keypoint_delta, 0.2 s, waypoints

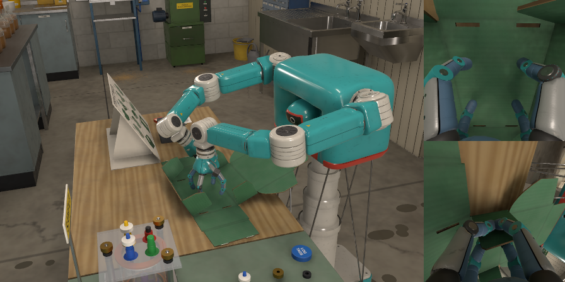R -22 722 1371, 67 72 15, 70 -56 -43, 1, tips 0 -5 122, 6 0 123, 0 8 122, -8 0 121. L -41 742 1201, 0 100 0, -39 0 -92, 86, tips 0 50 123, 49 0 123, 0 -50 123, -50 0 123. Base. Camera 777, -1 43 90, 100 3 0

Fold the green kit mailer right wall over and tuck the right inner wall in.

R500505501502498498495504502t502527477i460498446m504464463r535496465 L499518499502501505498501497t500500500i500500500m500500500r500500500 B500500500
